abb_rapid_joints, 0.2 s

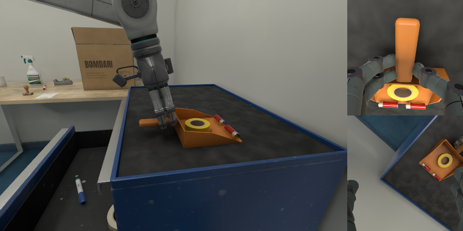R joints 156 13 -111 72 141 -101 -36, 576 -62 1260, 0 0 -100, 0 100 0, 126, tips 0 -75 146, 12 74 147, -12 74 147. L joints -34 135 48 102 -62 63 88, 569 164 999, 17 -17 -97, 70 71 0, 17, tips 0 17 145, 12 -18 146, -12 -18 146. Torso joints 179. Camera 262 -63 1159, 77 52 -37, 56 -83 1
T_ROB_R: MoveAbsJ [155.5,12.8,-111.2,71.7,140.6,-101.4,-35.9], vmax, fine, tool0;
T_ROB_R: g_MoveTo 126.1;
T_ROB_R: Set_thumb [0.0,-74.9,145.6];
T_ROB_R: Set_index [11.5,73.6,146.7];
T_ROB_R: Set_middle [-11.5,73.6,146.7];
T_ROB_L: MoveAbsJ [-34.0,135.4,47.8,102.3,-61.8,62.6,88.4], vmax, fine, tool0;
T_ROB_L: g_MoveTo 17.3;
T_ROB_L: Set_thumb [0.0,16.7,144.7];
T_ROB_L: Set_index [11.5,-17.6,146.0];
T_ROB_L: Set_middle [-11.5,-17.8,146.2];
Set_torso [179.4];

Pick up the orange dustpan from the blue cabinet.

T_ROB_L: MoveAbsJ [-33.9,134.8,47.7,103.0,-62.3,61.6,88.6], vmax, fine, tool0;
T_ROB_L: g_MoveTo 2.6;
T_ROB_L: Set_thumb [0.0,-14.2,126.0];
T_ROB_L: Set_index [11.5,7.6,133.9];
T_ROB_L: Set_middle [-11.5,7.4,133.8];
